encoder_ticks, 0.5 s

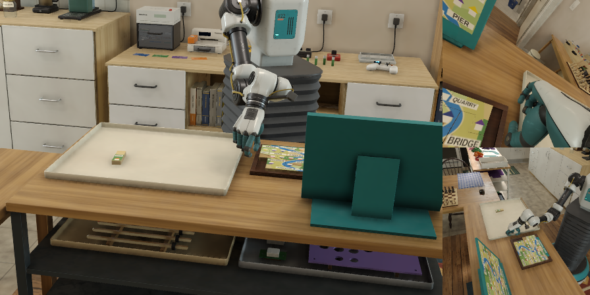R joints 40 2 77 -20 -83 36, 620 -310 53, -1 1 -100, 77 -64 -1, 23, tips 16 20 107, 16 73 108, 6 43 74, -10 40 66, -22 39 60. Torso joints 282. Base. Camera 2205 -920 708, -89 29 -35, 30 95 3
2507,2075,2927,1823,1101,2455,23,16,20,107,16,73,108,6,43,74,-10,40,66,-22,39,60,282,0,0,2048

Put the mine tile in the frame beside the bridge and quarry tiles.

2463,2222,2957,1859,1016,2652,23,16,20,107,16,73,108,6,43,74,-10,40,66,-21,39,60,282,0,0,2048
